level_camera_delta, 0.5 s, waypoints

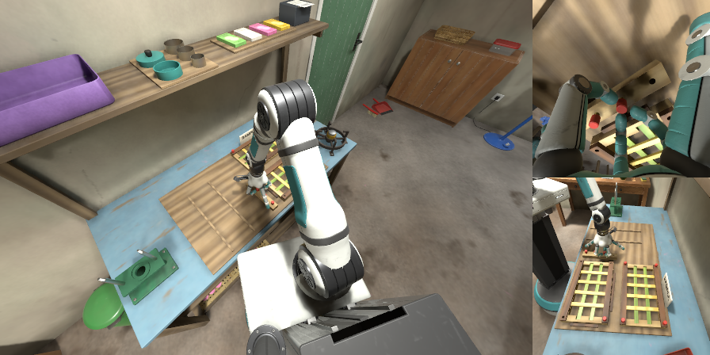R -42 833 514, 0 100 0, 72 0 70, 27, tips 0 -21 132, 113 -36 129, 13 18 133, -12 17 132, -113 -37 129. Base. Camera 881, 0 81 58, 100 0 0

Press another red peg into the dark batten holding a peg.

R500500500500500500483t500509500i500500500m495493500r505493500l500500500
